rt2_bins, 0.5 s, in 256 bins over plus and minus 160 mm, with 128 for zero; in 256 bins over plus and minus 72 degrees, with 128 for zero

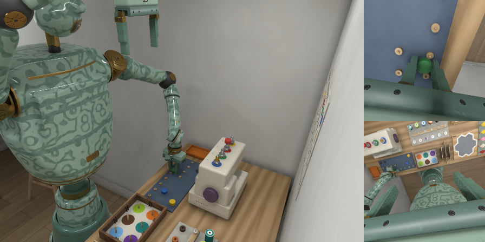R 382 11 712, 6 0 -100, 0 -100 0, 110. L 288 366 20, 0 -2 -100, -100 7 -1, 27. Base. Camera 801 -520 847, -42 78 -46, 87 50 4

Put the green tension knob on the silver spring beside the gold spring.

0 128 128 128 128 128 128 0 130 127 148 128 128 129 209 128 128 128
